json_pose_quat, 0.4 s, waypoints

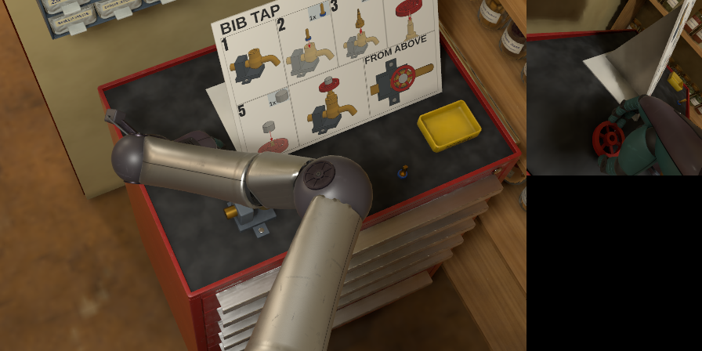R 625 -10 27, 0 0 -100, 51 -86 0, 50, tips 15 14 124, 24 78 125, 6 79 125, -10 42 56, -22 42 51. Base. Camera 1 29 1300, 42 -11 -90, -19 -98 4
{"arm": {"position": [0.625, -0.010, 0.027], "rotation": [0.000, 0.964, 0.264, 0.000], "gripper": 0.050, "thumb": [0.015, 0.014, 0.124], "index": [0.024, 0.078, 0.125], "middle": [0.006, 0.079, 0.125], "ring": [-0.010, 0.042, 0.056], "little": [-0.022, 0.042, 0.051]}, "base": [0.000, 0.000, 0.000]}

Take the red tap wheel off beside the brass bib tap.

{"arm": {"position": [0.627, -0.009, 0.015], "rotation": [0.000, 0.964, 0.265, 0.003], "gripper": 0.036, "thumb": [0.015, 0.016, 0.124], "index": [0.024, 0.077, 0.125], "middle": [0.006, 0.078, 0.125], "little": [-0.021, 0.040, 0.053]}}
